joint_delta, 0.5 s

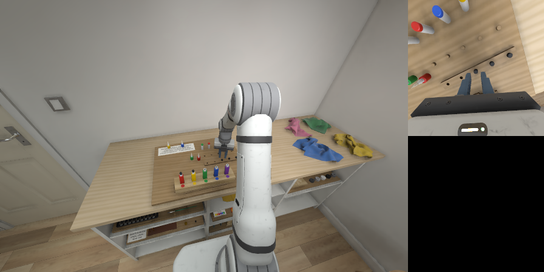R joints 11 29 109 0 42 10, 556 -97 70, 1 0 -100, -35 -94 0, 22. Torso joints 494. Base. Camera 8 133 679, 77 -16 -62, -20 -98 0

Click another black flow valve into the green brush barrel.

R500523508500469500500 B500500500
